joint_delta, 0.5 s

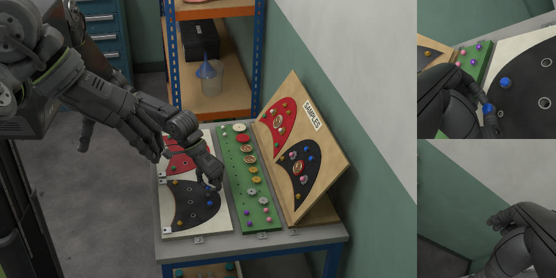R joints 37 122 -8 118 116 -70 20, 365 -390 545, 0 0 -100, 100 0 0, 81, tips 13 -10 103, 18 89 104, 3 90 105, -11 90 102, -24 88 86. L joints 9 25 -38 100 23 -55 5, 450 87 20, 0 0 -100, -83 56 0, 5, tips 15 -25 91, 15 -49 92, 5 -36 59, -8 -35 53, -17 -34 48. Torso joints 904. Base. Camera 517 -872 923, -5 80 -60, 100 5 -2

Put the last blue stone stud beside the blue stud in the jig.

L497495497491494509499497t500499500i500503499m500500500r500500500l500501501 B500500500
